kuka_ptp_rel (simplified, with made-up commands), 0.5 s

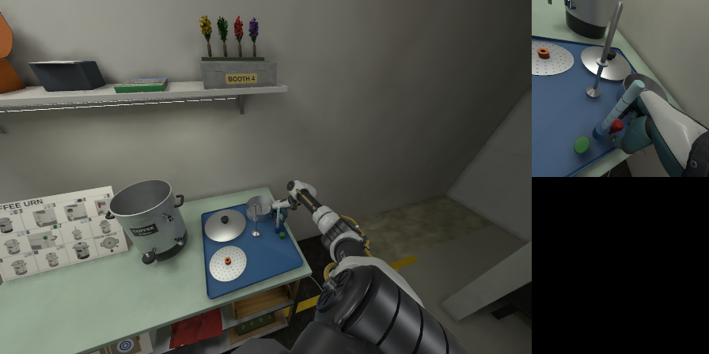R joints 18 50 57 82 -65 -47, 432 -545 51, -5 20 -98, 96 29 1, 19, tips 15 23 125, 15 71 126, 7 44 74, -10 40 66, -21 39 59. Torso joints 388. Base. Head -46 35. Camera 60 -70 747, 56 -59 -58, -72 -69 1

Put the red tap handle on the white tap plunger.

PTP_REL {A1 2.65, A2 -1.85, A3 -4.69, A4 -1.68, A5 -0.21, A6 -3.05}
GRIP(18.6)
